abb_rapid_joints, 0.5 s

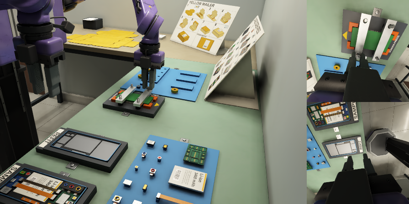R joints 146 71 42 131 74 102 -70, 380 -268 156, 0 0 -100, -100 0 0, 33. L joints 116 16 49 90 -41 -71 -14, 520 70 56, 0 0 -100, -100 0 0, 15. Torso joints 697. Base. Camera 785 -702 411, -27 85 -46, 95 32 4
T_ROB_R: MoveAbsJ [145.9,70.8,42.0,131.0,74.4,101.7,-69.5], vmax, fine, tool0;
T_ROB_R: g_MoveTo 33.1;
T_ROB_L: MoveAbsJ [116.2,16.1,49.4,89.8,-41.1,-71.4,-13.8], vmax, fine, tool0;
T_ROB_L: g_MoveTo 14.9;
Set_torso [697.2];
Set_base [0.0,0.0,0.0];

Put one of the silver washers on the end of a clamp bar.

T_ROB_L: MoveAbsJ [115.5,15.8,49.0,89.6,-41.9,-70.4,-13.9], vmax, fine, tool0;
T_ROB_L: g_MoveTo 0.0;
